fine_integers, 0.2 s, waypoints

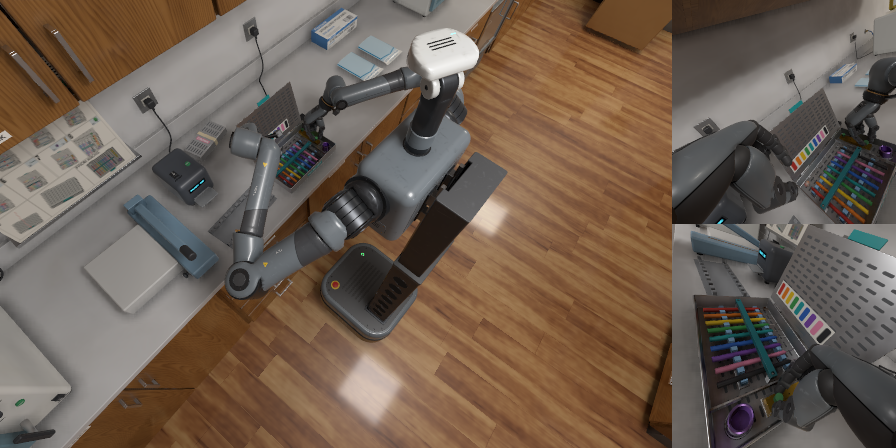R 518 -147 37, -25 8 -97, 74 66 -14, 0, tips 16 34 124, 24 57 125, 6 44 70, -13 40 63. L 495 139 254, -2 -27 -96, -93 35 -8, 11, tips 17 -27 123, 25 -65 125, 6 -44 75, -13 -40 67. Base. Camera -122 539 1121, 26 -36 -90, -76 -65 4
51784,-14720,3662,-11947,-26220,502,44,1646,3375,12361,2442,5748,12518,560,4391,6999,-1319,4033,6303,49516,13923,25360,16739,-24316,3248,1063,1655,-2729,12333,2515,-6505,12464,560,-4379,7538,-1307,-3997,6715,0,0,0

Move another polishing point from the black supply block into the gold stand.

51658,-14737,3347,-11947,-26226,500,0,1666,3633,12374,2376,5506,12517,560,4392,6989,-1311,4029,6357,49469,13947,25354,16821,-24257,3227,1037,1663,-2732,12331,2493,-6476,12463,560,-4381,7568,-1330,-3994,6631,0,0,7
